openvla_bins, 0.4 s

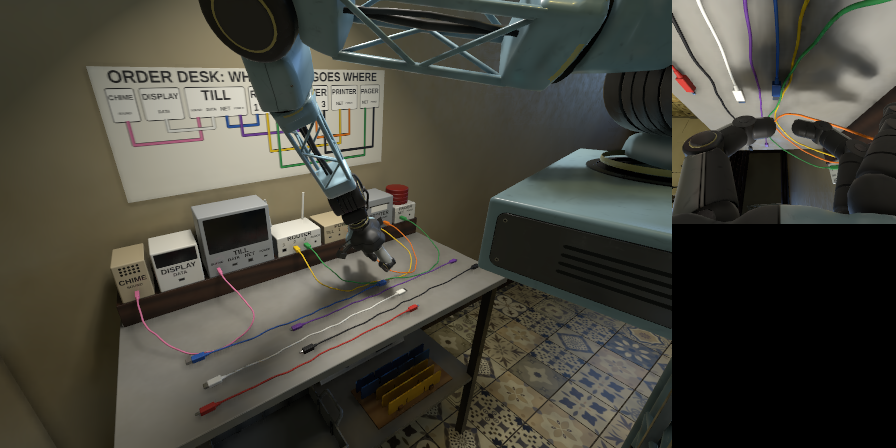R 131 117 943, 38 68 63, -55 -38 74, 19, tips 0 -22 158, 30 125 157, 0 20 160, -30 125 157. Base. Camera 1366, -2 -92 -40

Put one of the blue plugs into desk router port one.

129 129 129 128 128 128 31 128 128 128 128 128 128 128 128 128 128 128 128 128 128 128
